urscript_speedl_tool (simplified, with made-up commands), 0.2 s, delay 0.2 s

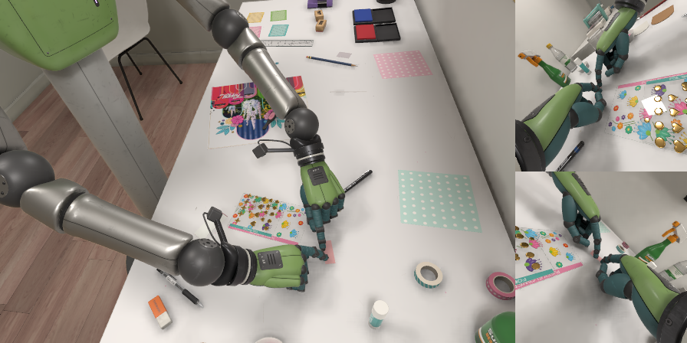R 0 629 282, 27 96 5, 95 -27 17, 0, tips 33 78 94, 29 111 121, 5 40 64, -10 38 59, -22 37 55. L 57 628 393, 5 96 -26, -23 26 94, 0, tips 33 -78 94, 29 -110 121, 6 -40 64, -10 -38 59, -22 -38 55. Camera 621, -9 74 67, 99 12 0

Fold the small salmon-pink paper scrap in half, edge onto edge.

right: speedl(in_tool([-0.003, 0.004, -0.009, 0.00, 0.00, 0.00]), a=5)
right: rq_move(255)
right: set_thumb([0.000, 0.000, 0.000])
right: set_index([0.003, -0.007, 0.002])
right: set_middle([0.000, 0.000, 0.000])
right: set_ring([0.000, 0.000, 0.000])
right: set_little([0.000, 0.000, 0.000])
left: speedl(in_tool([0.001, -0.004, -0.007, 0.00, 0.00, 0.00]), a=5)
left: rq_move(255)
left: set_thumb([0.000, 0.000, 0.000])
left: set_index([0.000, 0.000, 0.000])
left: set_middle([0.000, 0.000, 0.000])
left: set_ring([0.000, 0.000, 0.000])
left: set_little([0.000, 0.000, 0.000])
